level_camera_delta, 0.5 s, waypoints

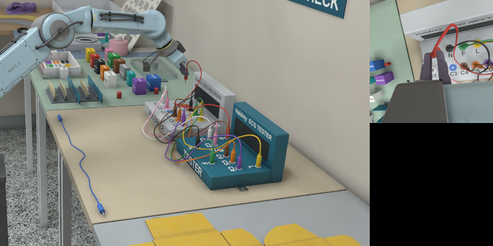R 34 501 1727, 57 79 22, 36 0 -93, 11. Base. Camera 659, 3 37 93, 100 -8 0

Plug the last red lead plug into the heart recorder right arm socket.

R504567501500500499489 B500500500
